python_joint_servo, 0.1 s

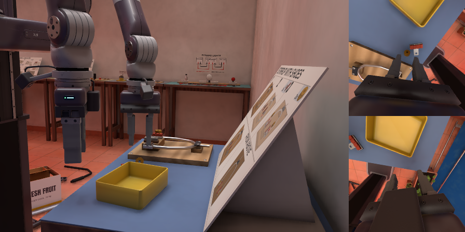R joints 17 40 46 79 0 15 -46, 417 -299 94, 1 0 -100, 48 -88 0, 56. L joints -35 67 22 58 0 33 148, 453 -89 69, -1 0 -100, -92 -39 1, 32. Torso joints 897. Base. Camera 764 -759 267, -31 93 -18, 95 32 3
right.servo_j([0.298, 0.698, 0.796, 1.370, 0.007, 0.269, -0.807])
right.gripper.move(0.056)
left.servo_j([-0.614, 1.163, 0.386, 1.021, 0.003, 0.578, 2.577])
left.gripper.move(0.032)
torso.move(0.897)
base.move(0.000, 0.000, 0.000)

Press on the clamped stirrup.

right.servo_j([0.298, 0.699, 0.796, 1.370, 0.007, 0.269, -0.806])
left.servo_j([-0.616, 1.172, 0.390, 1.017, -0.001, 0.561, 2.614])
